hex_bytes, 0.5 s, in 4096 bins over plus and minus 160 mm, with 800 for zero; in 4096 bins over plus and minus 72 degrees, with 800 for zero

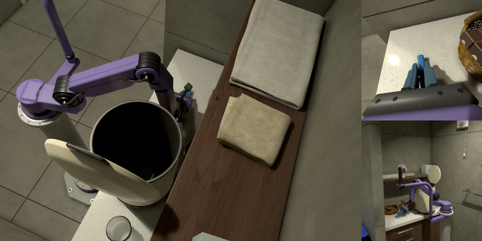R 109 1000 630, 32 59 74, 92 0 -39, 18. Camera 1039, 8 89 45, 100 -9 0

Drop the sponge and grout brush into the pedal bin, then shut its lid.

9908256AA8107ED7D3FF3
